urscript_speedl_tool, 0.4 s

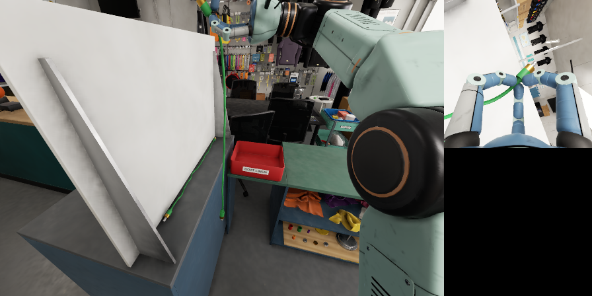R -27 -61 457, -100 -5 6, 8 -63 77, 9, tips 0 -11 133, 14 8 130, -8 6 133. Base. Head -17 32. Camera 562, 0 53 85, 100 0 0

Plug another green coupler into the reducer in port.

speedl(in_tool([0.109, -0.004, -0.094, -0.36, 0.00, 0.21]), a=5)
rq_move(255)
set_thumb([0.000, 0.000, 0.000])
set_index([0.000, 0.000, 0.000])
set_middle([0.000, 0.000, 0.000])
set_base([0.000, 0.000, 0.000])
set_head([0.00, 0.00])
